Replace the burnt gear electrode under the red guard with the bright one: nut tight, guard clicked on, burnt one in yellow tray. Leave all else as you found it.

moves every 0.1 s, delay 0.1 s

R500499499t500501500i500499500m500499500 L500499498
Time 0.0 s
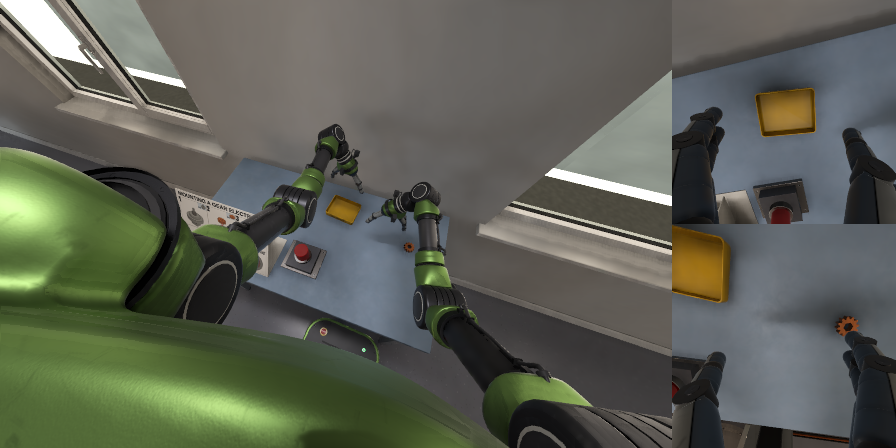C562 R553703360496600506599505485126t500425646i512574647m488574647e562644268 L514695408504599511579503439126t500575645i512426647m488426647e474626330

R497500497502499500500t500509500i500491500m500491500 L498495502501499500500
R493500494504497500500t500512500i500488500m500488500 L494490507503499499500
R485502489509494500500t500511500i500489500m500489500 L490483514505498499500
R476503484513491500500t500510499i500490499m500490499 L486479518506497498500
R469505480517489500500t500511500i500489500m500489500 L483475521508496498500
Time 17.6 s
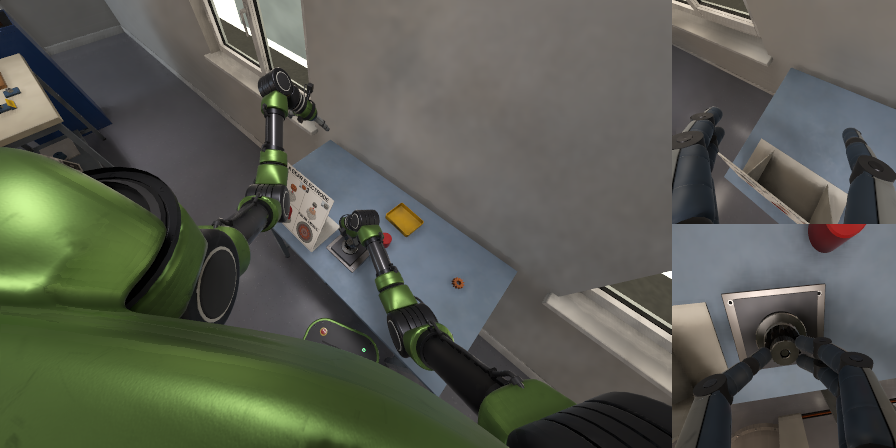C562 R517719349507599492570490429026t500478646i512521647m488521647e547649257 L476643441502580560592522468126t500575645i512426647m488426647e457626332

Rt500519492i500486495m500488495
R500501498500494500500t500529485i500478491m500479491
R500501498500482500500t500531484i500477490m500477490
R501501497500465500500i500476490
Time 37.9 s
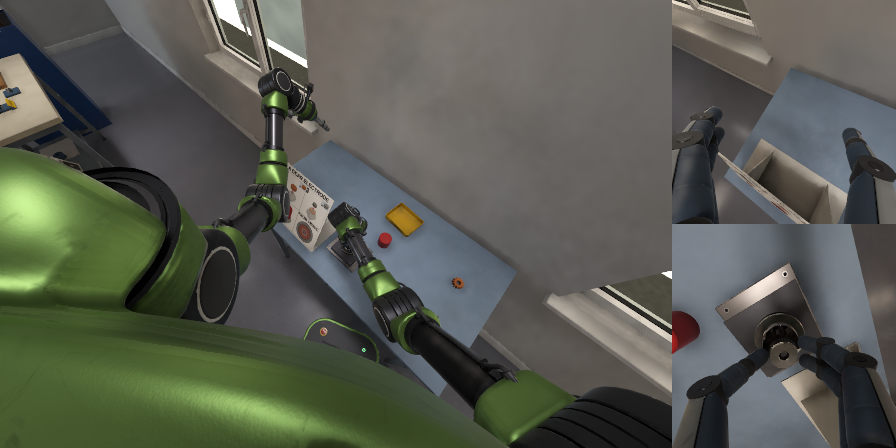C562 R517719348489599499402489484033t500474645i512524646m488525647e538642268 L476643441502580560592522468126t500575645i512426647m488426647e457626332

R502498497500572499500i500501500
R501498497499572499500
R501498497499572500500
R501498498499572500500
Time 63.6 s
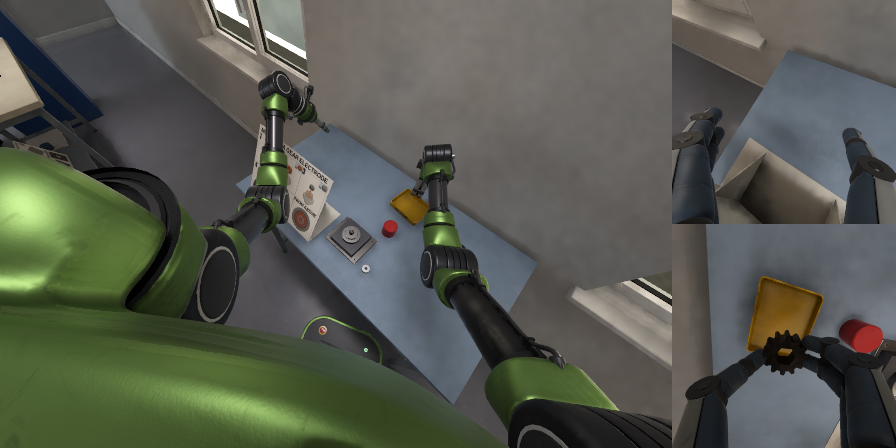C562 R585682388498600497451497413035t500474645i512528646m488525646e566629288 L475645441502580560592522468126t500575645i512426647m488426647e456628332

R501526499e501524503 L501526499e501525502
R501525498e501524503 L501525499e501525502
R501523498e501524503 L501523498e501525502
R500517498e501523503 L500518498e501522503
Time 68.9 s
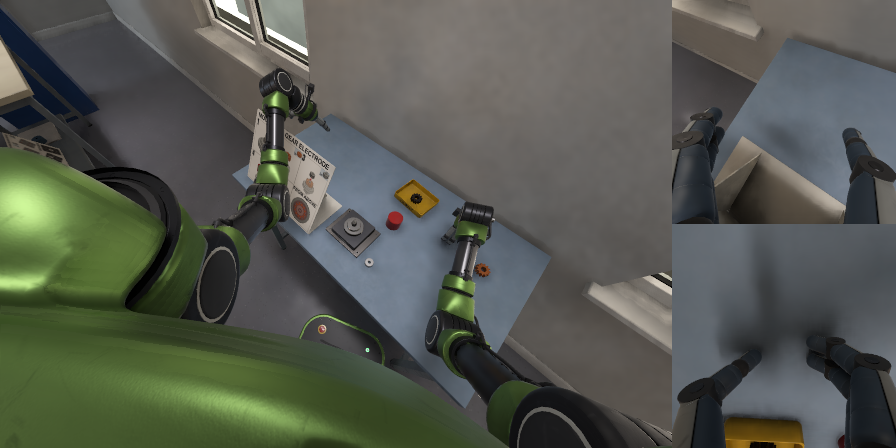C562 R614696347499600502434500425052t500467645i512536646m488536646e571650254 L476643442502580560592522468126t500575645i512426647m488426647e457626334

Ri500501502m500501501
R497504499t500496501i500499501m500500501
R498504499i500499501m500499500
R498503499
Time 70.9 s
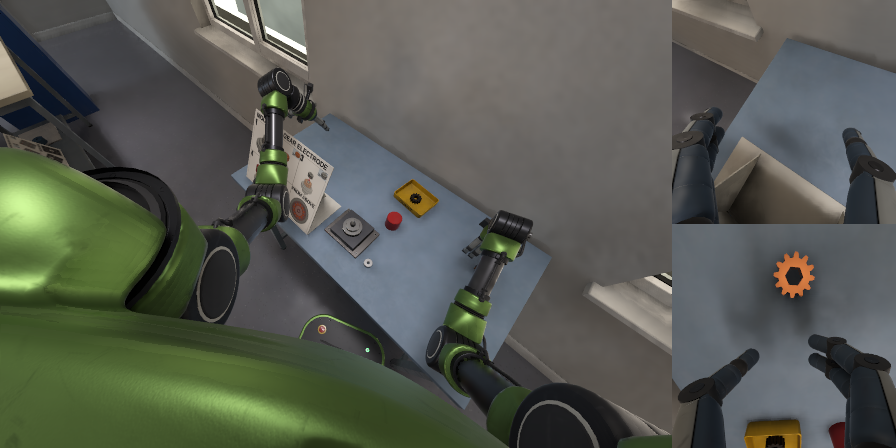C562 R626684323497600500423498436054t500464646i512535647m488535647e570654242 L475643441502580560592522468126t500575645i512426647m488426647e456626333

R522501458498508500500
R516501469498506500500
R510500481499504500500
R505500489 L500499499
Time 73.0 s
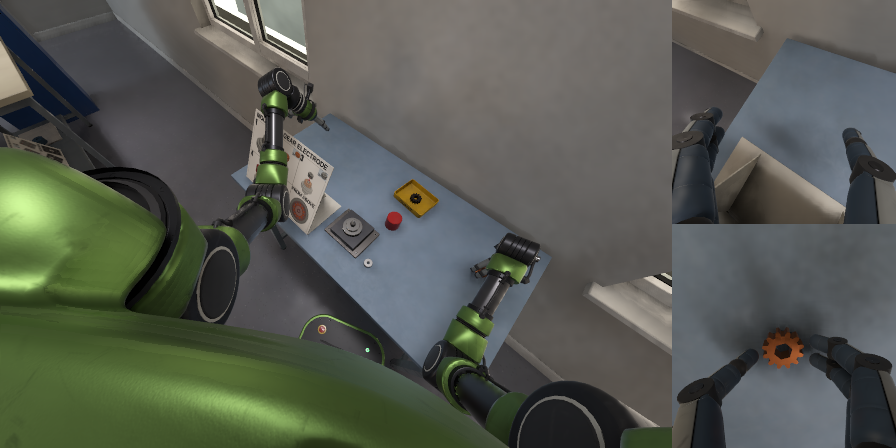C562 R632695309496600499405496469055t500463646i512536646m488536647e567655236 L475643441502580560592522468126t500575645i512426647m488426647e456626333

R500502499
hold
hold
Rt500505500i500496500m500496500
Ri500495500m500495500
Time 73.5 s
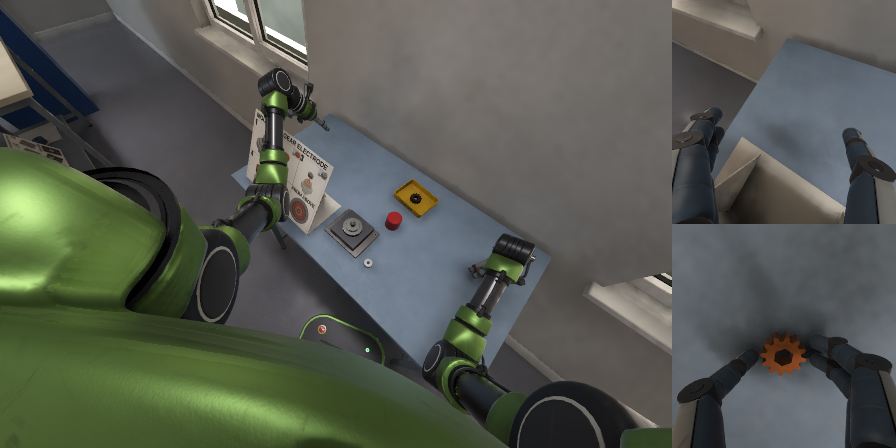C562 R632696309496600499404496472055t500463646i512535646m488535647e567655236 L475643441502580560592522468126t500575645i512426647m488426647e456626333

Rt500505500m500495500
Rt500506500i500495500m500495500
Rt500506500i500495500m500495500
Rt500506500i500495500m500495500
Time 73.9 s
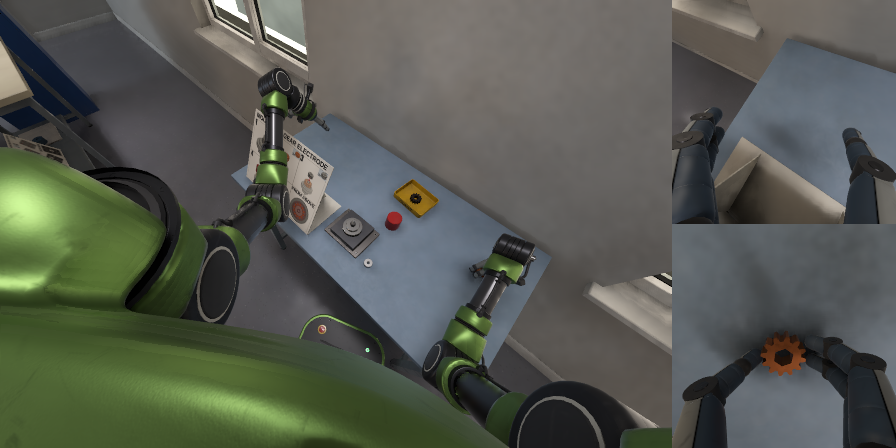C562 R632696309496600499404496472043t500470646i512529647m488530647e567655236 L475643441502580560592522468126t500575645i512426647m488426647e456626333

Rt500500499i500495500m500499500
Rt500505498i500497499m500496499
Rt500514496i500492498m500490498
Rt500522493i500487496m500484496
R500499499t500523492i500485496m500482495
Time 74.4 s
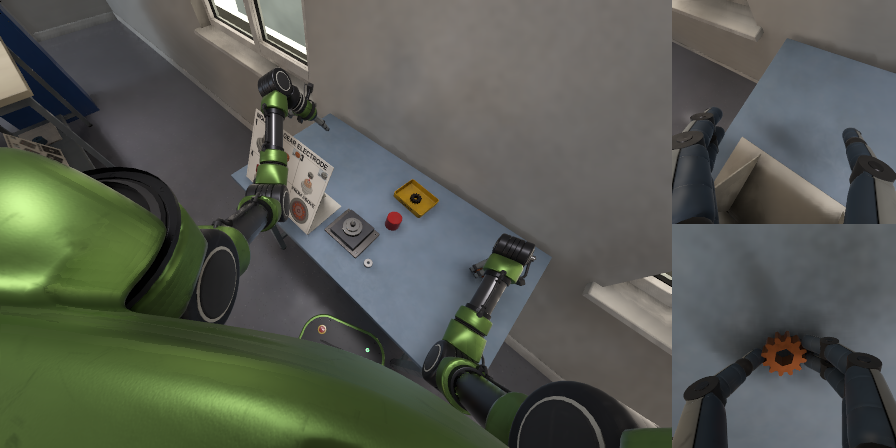C562 R632696309496600499404496472040t500471645i512527646m488529647e567655236 L475643441502580560592522468126t500575645i512426647m488426647e456626333

R500496499t500515495i500490497m500486496
R499492499t500513496i500491498
R500485499
R500480499
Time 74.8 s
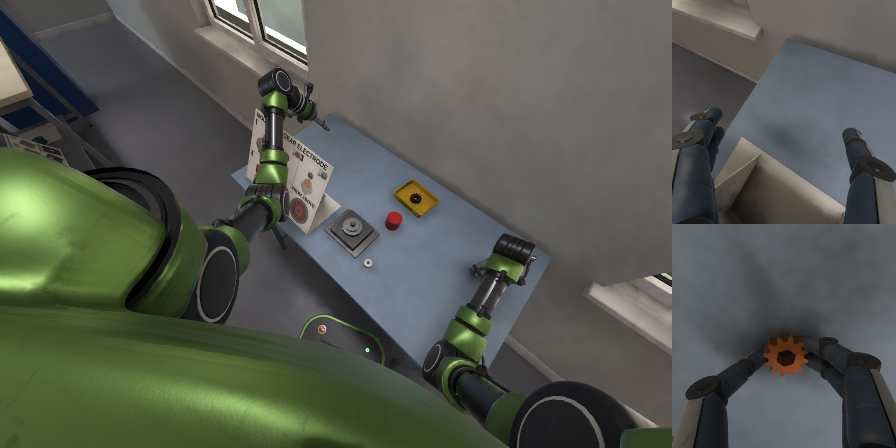C562 R632695309496600499404496472037t500474645i512526646m488529647e567655236 L475643441502580560592522468126t500575645i512426647m488426647e456626333

R500479499
R500483499t500516495i500489497m500484495
Rt500518495i500487497m500482495
R500494499t500520494i500486496m500480494
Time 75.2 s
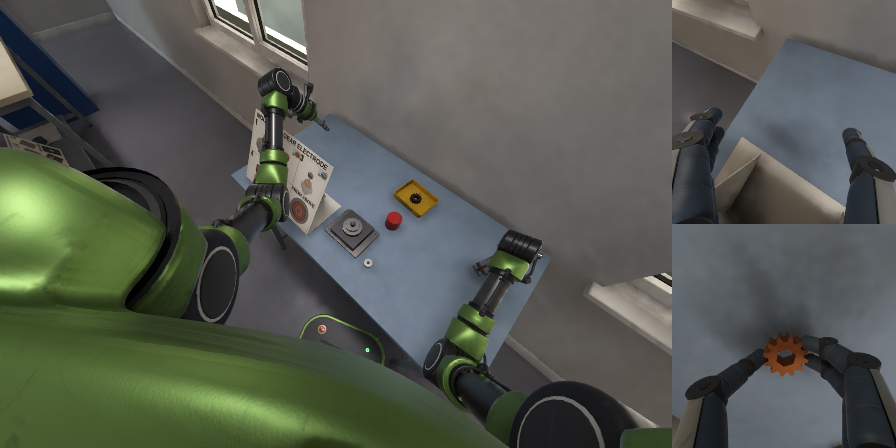C562 R632690309496600499404496472037t500474645i512526646m488529647e568655236 L475643441502580560592522468126t500575645i512426647m488426647e456626333

hold
hold
hold
hold
R500496499e501495502 L500496499e500495501
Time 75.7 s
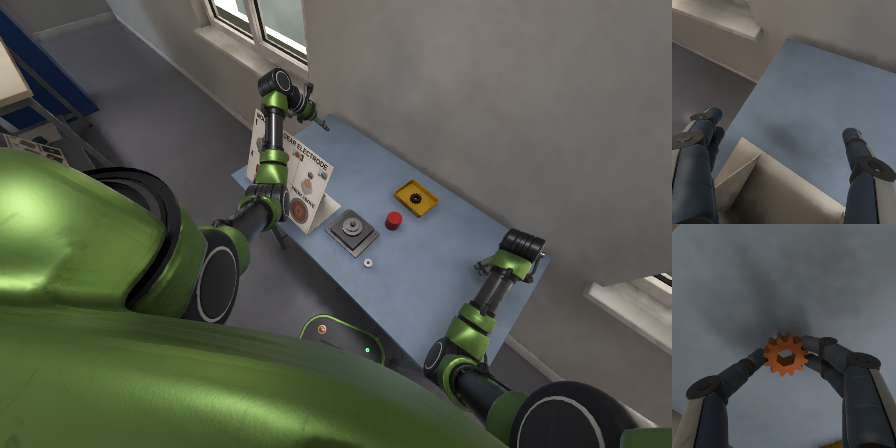C562 R632688309496600499404496472036t500474645i512526646m488529647e568655237 L475643441502580560592522468126t500575645i512426647m488426647e456626333

R500491499e501490502 L500490499e500489501
R500483499e501482502 L500483499e500482501
R500476499e501477502 L500476498e500476501
R499469499e502473503 L500469498e500472502
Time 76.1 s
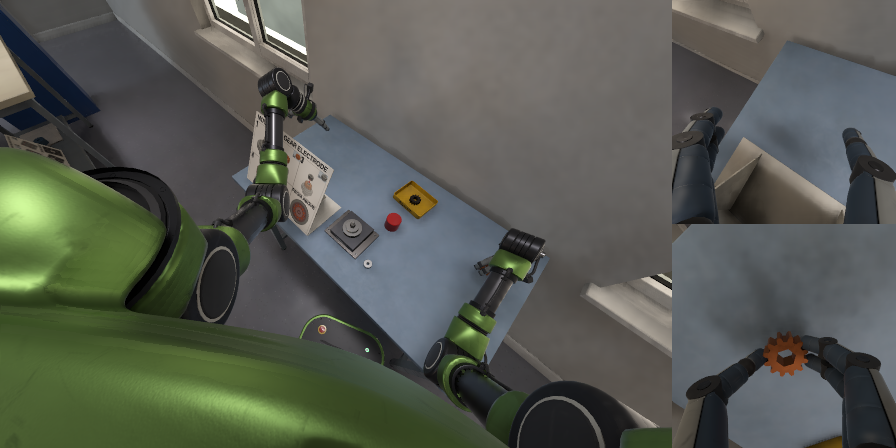C562 R632688309496600499404496472036t500474645i512526646m488529647e568655237 L475643441502580560592522468126t500575645i512426647m488426647e456626333

R499466499e502472503 L499466498e500470502
R500467499e502472503 L499467499e500470502
R500470499e502472503 L499470499e500471502
R500471499e501472502 L500471499e501471502
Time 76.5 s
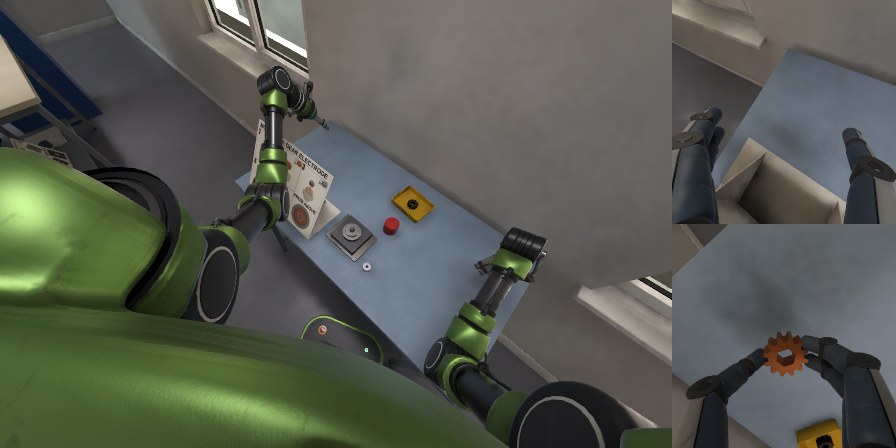C562 R632687309496600499404496472036t500474645i512526646m488529647e568656237 L475642441502580560592522468126t500575645i512426647m488426647e456627333

R500471499e501472502 L500471499e501471501
R500472499e501472502 L500472499e501471501
R500472499e501472502 L500472498e501471501
R500472499e501472502 L500472498e501471501
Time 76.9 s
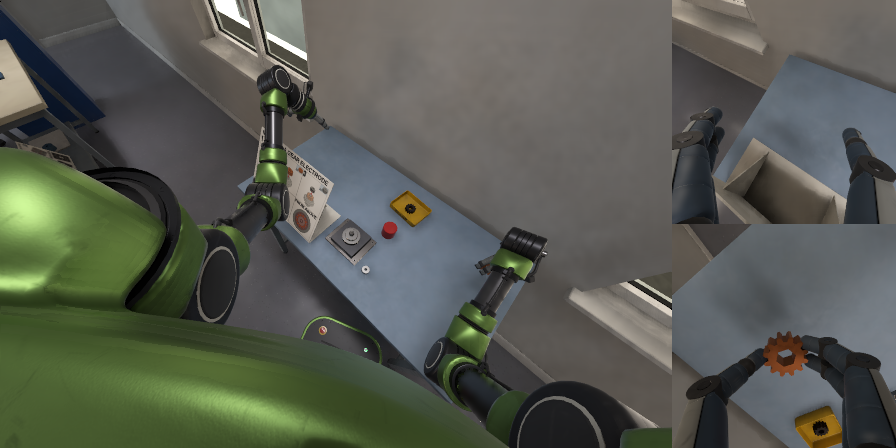C562 R632687309496600499404496472036t500474645i512526646m488529647e568655237 L475642441502580560592522468126t500575645i512426647m488426647e456626333

R500471499e501472502 L500471498e501471501
R500472499e501472502 L500472499e500471501
R500472499e501472502 L500472499e500471501
R500472499e501472502 L500472499e500471501
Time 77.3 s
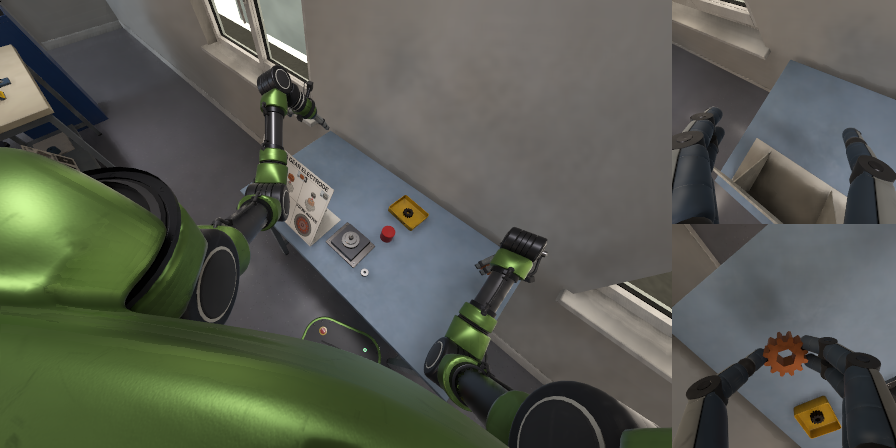C562 R632687309496600499404496472036t500474645i512526646m488529647e568655237 L475642441502580560592522468126t500575645i512426647m488426647e456626333

R499471499e501472502 L500471498e500471501
R499471499e501472502 L500472498e500471501
R500474498e500472501 L500475498e500472500
R500480498e500475500 L499480499e500475499
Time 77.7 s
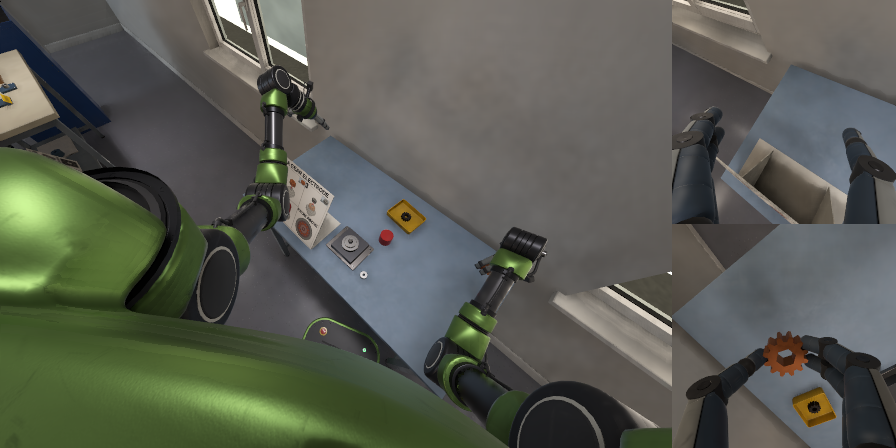C562 R632687309496600499404496472036t500474645i512526646m488529647e568655237 L475642441502580560592522468126t500575645i512426647m488426647e456626333

Re500483500
hold
L500498498
hold
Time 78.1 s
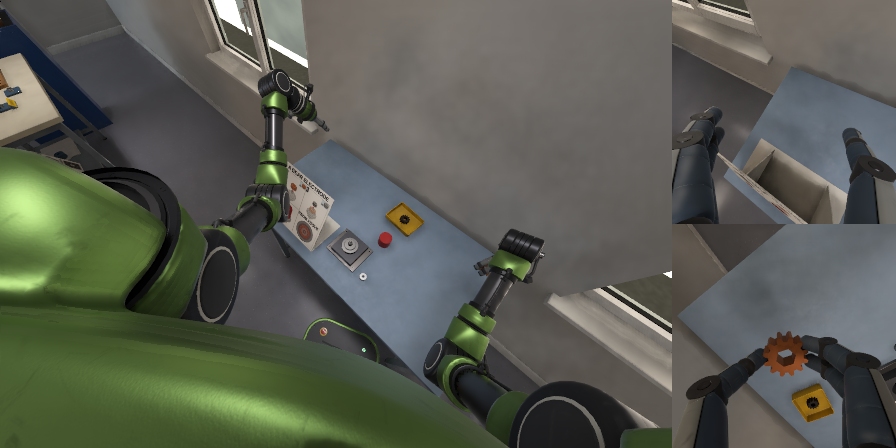C562 R632689309496600499404496472036t500474645i512526646m488529647e568655237 L475644441502580560592522468126t500575645i512426647m488426647e456626333

hold
R494499501
R487500503
R473503508500499500500
R460506512500498500500
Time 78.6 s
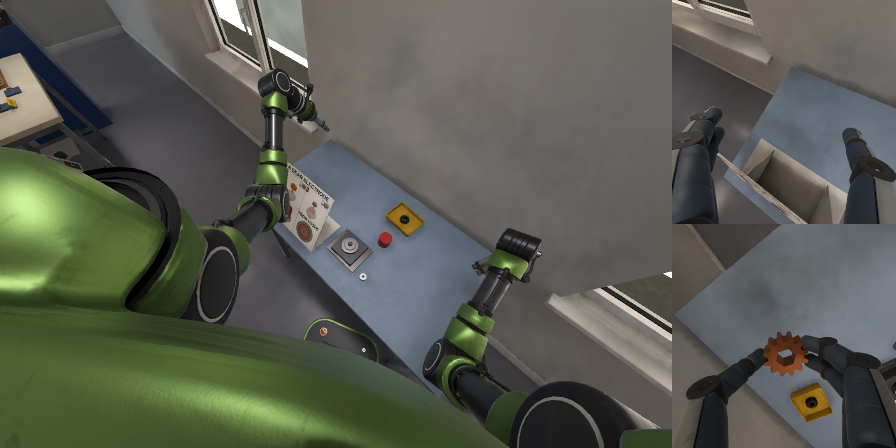C562 R629689310496600499404496472036t500474645i512526646m488529647e567655236 L475643441502580560592522468126t500575645i512426647m488426647e456626333

R448509516500496500500
R441510519500496500500
R437511520500496500500
R435511521500496500500t500518495i500486496
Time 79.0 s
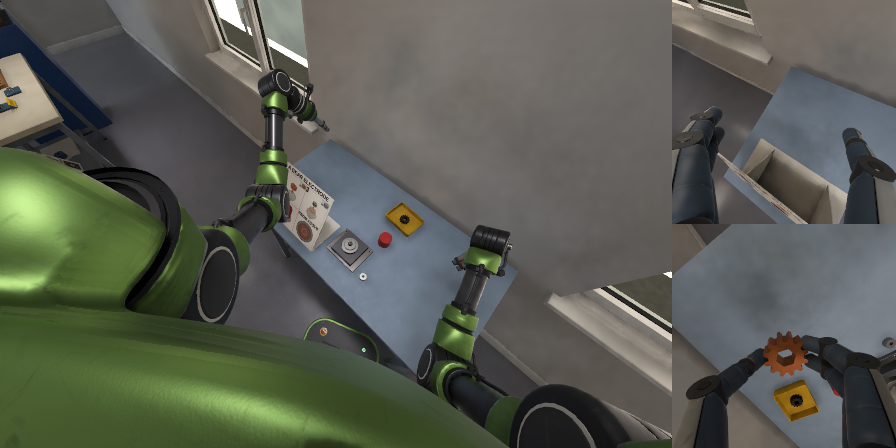C562 R614692315497600499405496468036t500474645i512526646m488529647e563656234 L475644441502580560592522468126t500575645i512426647m488426647e456626333

R435511521500496500500
R435511521500496500500
R435511520500496501500
R435511521500496501500
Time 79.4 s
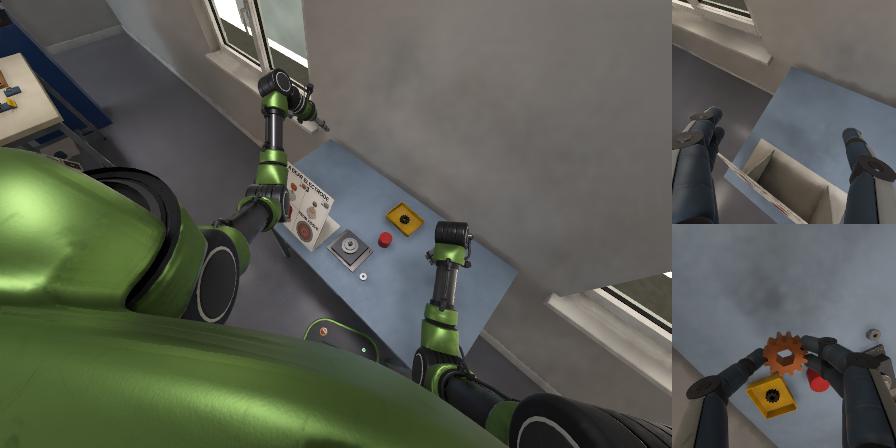C562 R593696323497600499407497464036t500473645i512525646m488528646e560656234 L475644441502580560592522468126t500575645i512426647m488426647e456626333

R436511521500496501500
R436511521500496501500
R436511521500496501500
R435511520500496501500
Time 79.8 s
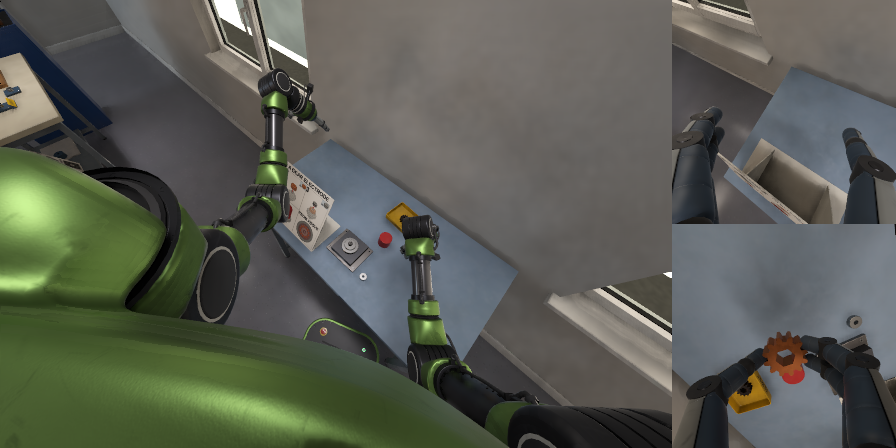C562 R570701331497600498409496460036t500473645i512525646m488528646e557655238 L476644441502580560592522468126t500575645i512426647m488426647e456626332

R435510520501496500500
R436510520501496500500
R436510521
R436511521500497501500
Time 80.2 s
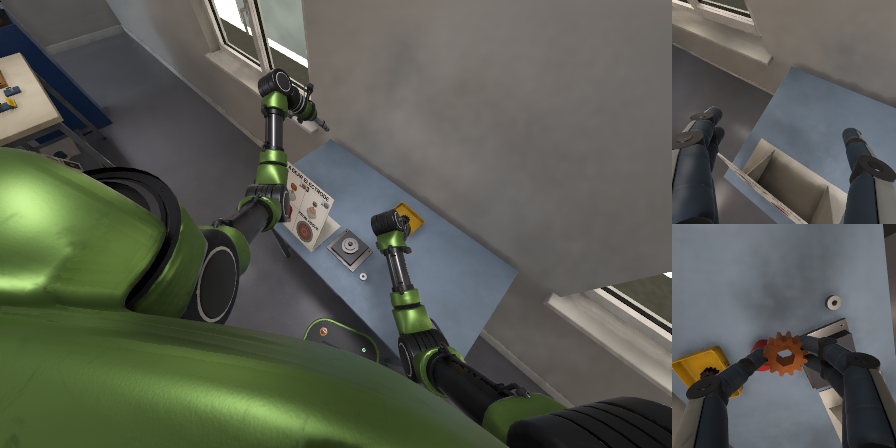C562 R549705338498600498410497456036t500473645i512525646m488528646e552653246 L476644441502580560592522468126t500575645i512426647m488426647e456626332

R436511521500496501500
R436511520500496501500
R439511519500496501500
R446511516500497501500
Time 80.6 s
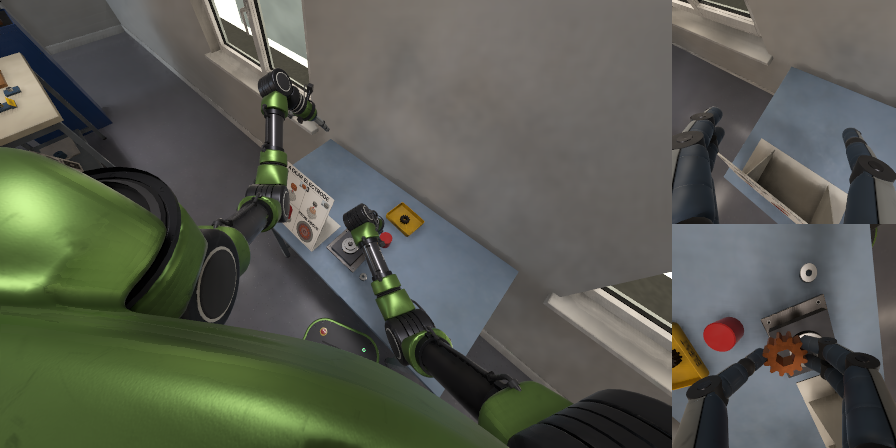C562 R528709345497600498412497452036t500473645i512525646m488528646e544649256 L476644441502580560592522468126t500575645i512426647m488426647e456626332

R461512512
R476512506 L501498498
R489509502501499500500
hold
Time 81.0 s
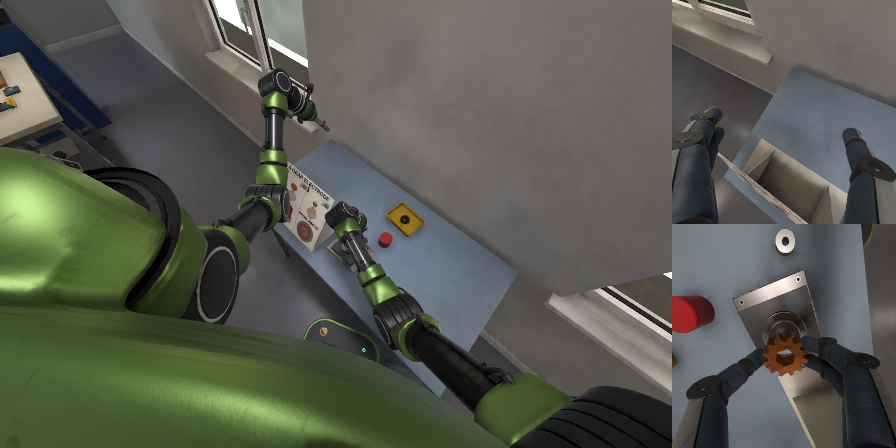C562 R518713348497600497413496451036t500473645i512525646m488528646e539645262 L476644441502580560592522468126t500575645i512426647m488426647e457626332

hold
hold
hold
hold
hold
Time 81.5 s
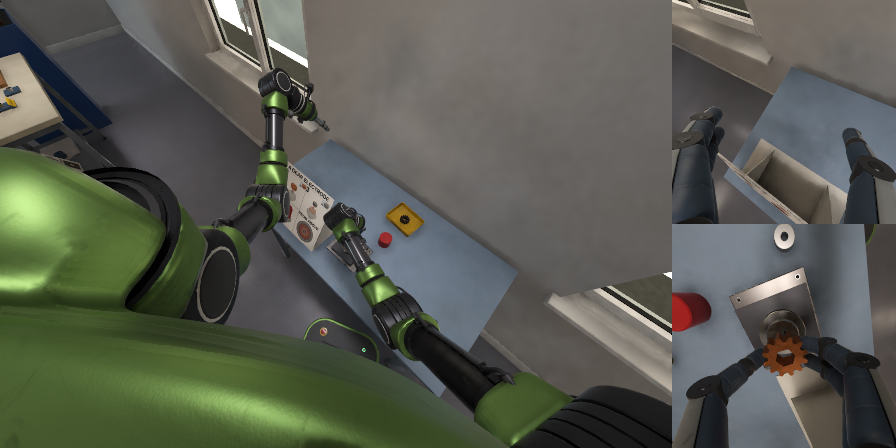C562 R517714348497600498413497450036t500473645i512525646m488528646e538645262 L476643441502580560592522468126t500575645i512426647m488426647e456626332

hold
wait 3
R501503498500499501500
R502507498500498501500
R503512498501498501500
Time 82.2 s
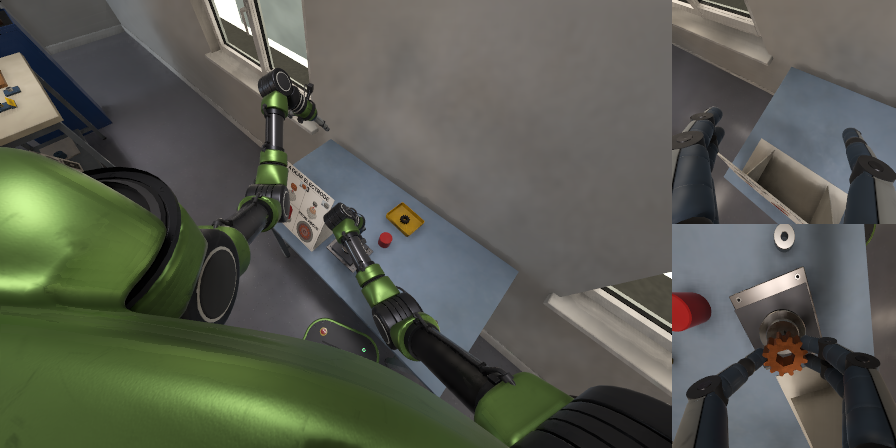C562 R517714348497600498413497450036t500473645i512525646m488528646e539645262 L476643441502580560592522468126t500575645i512426647m488426647e457626332

R503514499501497501500
R502514498
R501513498
R501511499
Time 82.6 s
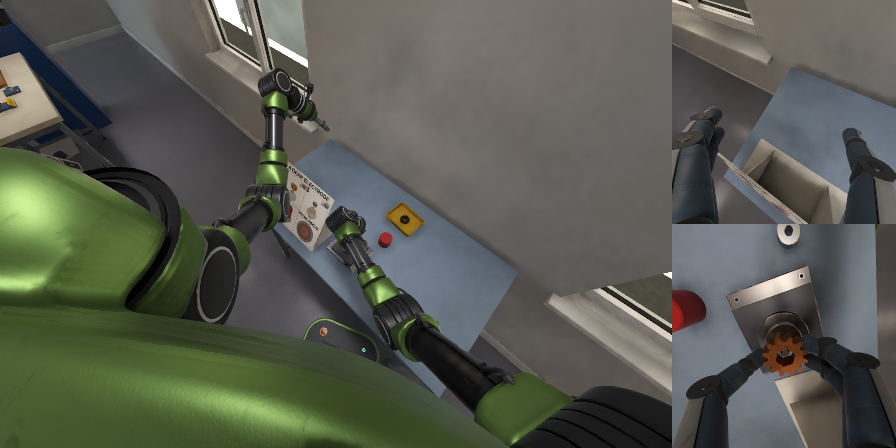C562 R518719348496600498415496448036t500473645i512525646m488528646e539646262 L476643441502580560592522468126t500575645i512426647m488426647e457626332

R501510499
R501509499
R501508499
hold
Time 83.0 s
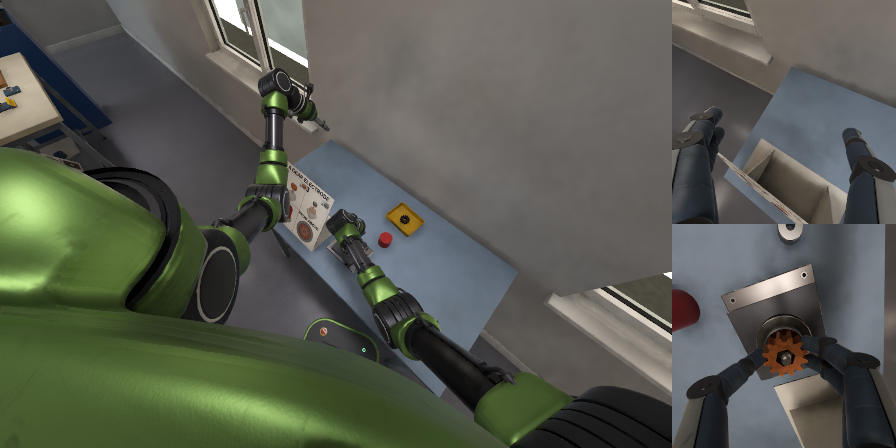C562 R518723348496600498415496447036t500473645i512525646m488528646e539645263 L476643441502580560592522468126t500575645i512426647m488426647e457626332

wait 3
Rt500510497i500493498m500490497
Rt500499500i500499500m500499500
R501499499t500498500i500501500m500501500
R500498499t500497500i500502500m500502500
Rt500497500i500503500m500503500
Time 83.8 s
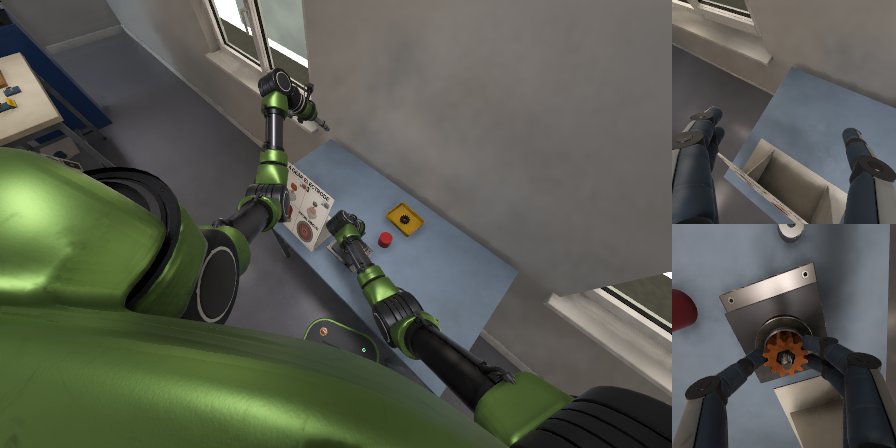C562 R518724349496600498415496447039t500472645i512527646m488530647e539645263 L476643441502580560592522468126t500575645i512426647m488426647e457626333

R500496499t500494500i500506500m500505500
R500492498i500507500m500505500
R501486497i500507500m500502500
R502477494500498500500i500503500
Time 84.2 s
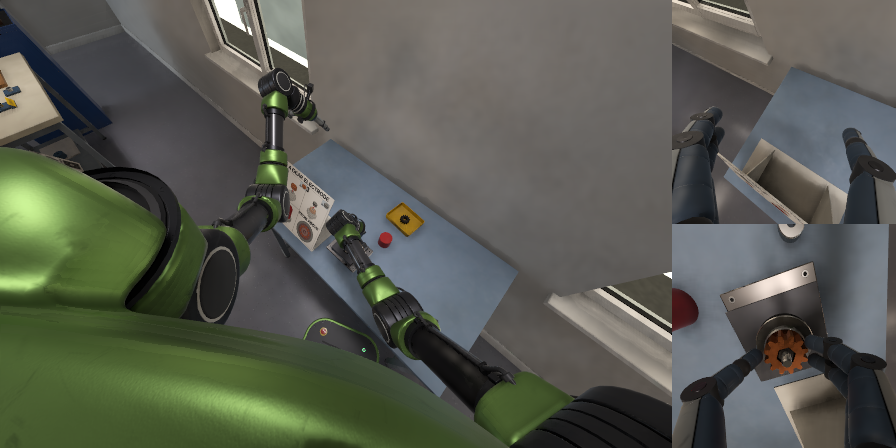C562 R518723349496600499415496447049t500467645i512532646m488534647e539645262 L476643441502580560592522468126t500575645i512426647m488426647e457626332

R504471490500495501500m500499500
R509482479499490501500i500499500
R514499467498484501500
R517514459498480501500
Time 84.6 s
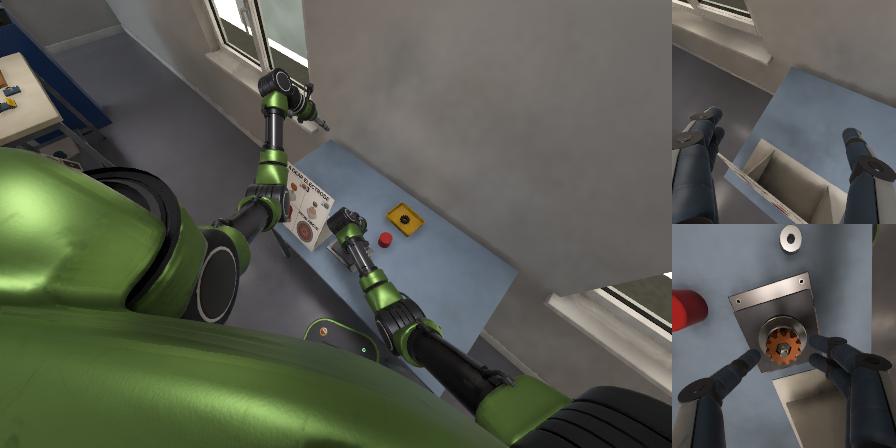C562 R519715346495600498418495443052t500465645i512535646m488535647e541648258 L476643441502580560592522468126t500575645i512426647m488426647e457626332

R518521456498477501500
R519523455498477502500
R519524455498477502500
R518523456498477502500
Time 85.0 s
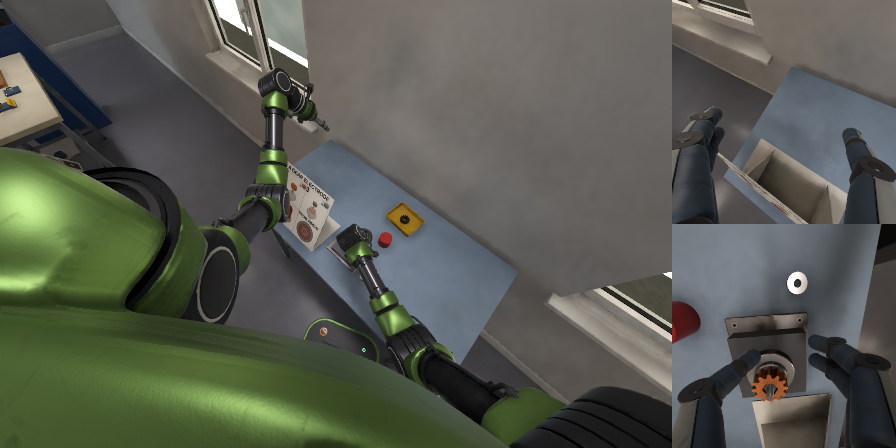C562 R525722331495600494436492424052t500465645i512534646m488535647e550655239 L476643441502580560592522468126t500575645i512426647m488426647e456626333

R516522458498479501500
R513517467499483501500
R510511476499489501500
R506506486499493501500
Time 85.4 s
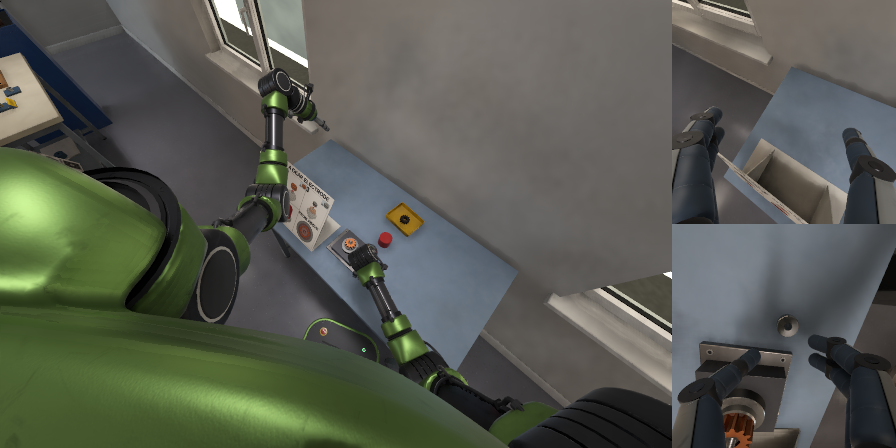C562 R530729319496599491455490412052t500465645i512534646m488535647e555657228 L476643441502580560592522468126t500575645i512426647m488426647e456626333

R503503492
R501502496500498500500
hold
hold
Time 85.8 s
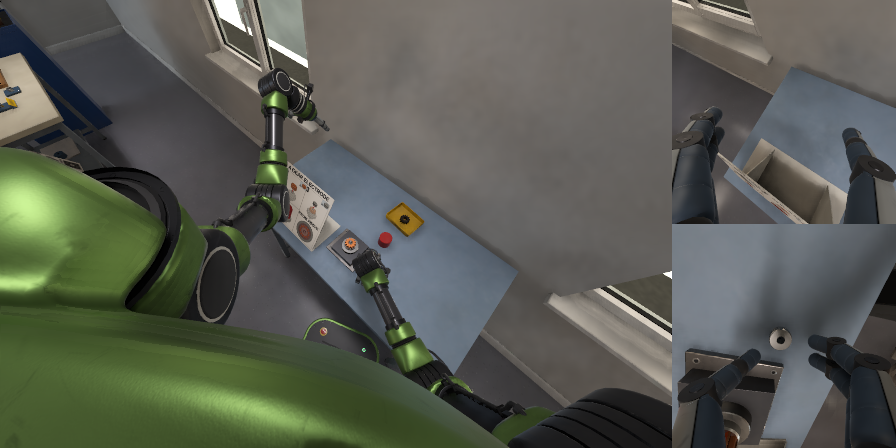C562 R531730316495599490459489410052t500465645i512534646m488535647e555657226 L476643441502580560592522468126t500575645i512426647m488426647e456626333

hold
R501499498
hold
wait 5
R500504499t500505500i500495500m500495500
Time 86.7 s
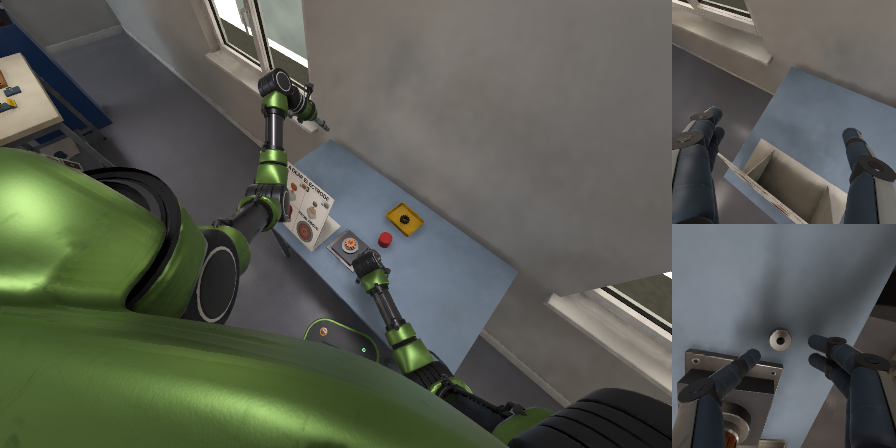C562 R531730316496599490459489410052t500465645i512534646m488535647e555657226 L476643441502580560592522468126t500575645i512426647m488426647e456626333

R500510499
R500518499m500495500
R501522499t500504500i500496500m500495500
R501522499i500498500m500498500
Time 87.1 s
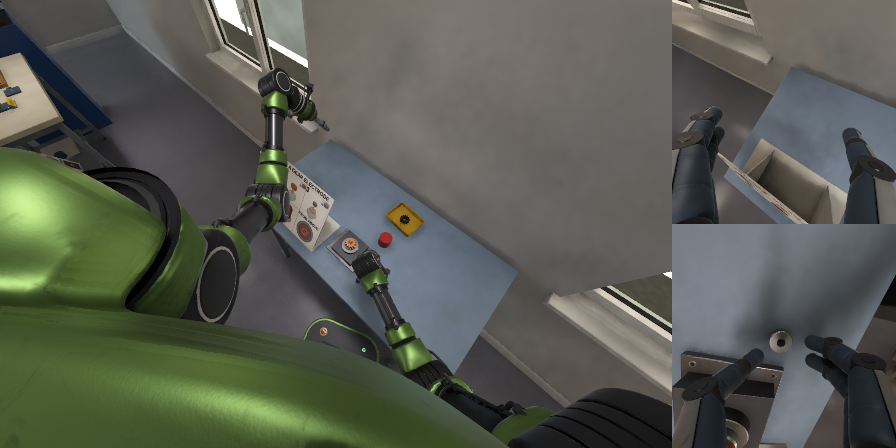C562 R531734316496599490459489409043t500470645i512530646m488530647e555657227 L476643441502580560592522468126t500575645i512426647m488426647e456626333

R501519499t500509498i500493499m500493498
R501512499t500502500i500498500m500497500
Rt500509498i500493499m500492499
Rt500496501i500501501m500501501
